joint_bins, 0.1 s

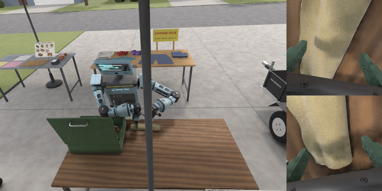R joints 94 -13 -87 86 69 -100 10, 346 145 57, 0 -7 -100, 100 -6 0, 96. L joints 62 65 -50 129 76 -85 -39, 363 263 54, -2 -21 -98, 100 -8 0, 96. Torso joints 424. Base. Camera 1633 227 1265, -83 0 -56, 3 100 -5

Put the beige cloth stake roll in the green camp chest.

127 128 127 128 127 129 128 222 127 128 127 128 127 129 128 222 128 128 128 128
